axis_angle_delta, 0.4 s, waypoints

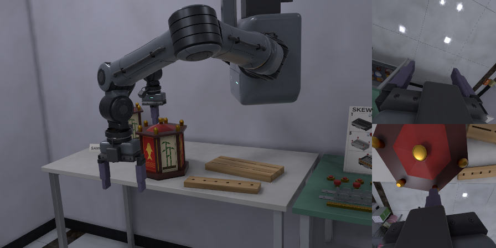R 386 -350 264, 0 0 -100, -95 32 0, 0. L 440 330 244, 0 0 -100, 94 -34 0, 94. Base. Camera 282 1315 628, -2 -97 -23, -100 3 -5

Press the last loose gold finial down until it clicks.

right position: -0.1 0.6 -1.7; rotation: 0.69 -0.12 -0.71 0.3; gripper: 0.0
left position: 0.0 0.0 -0.1
base: 0.0 0.0 0.0
